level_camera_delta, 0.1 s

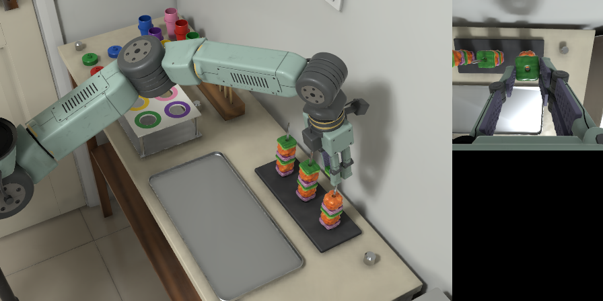R 206 843 810, 21 97 12, 49 0 -87, 34. Base. Camera 1049, 0 70 71, 100 1 0

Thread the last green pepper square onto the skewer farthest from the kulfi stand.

R506502503500500500497 B500500500
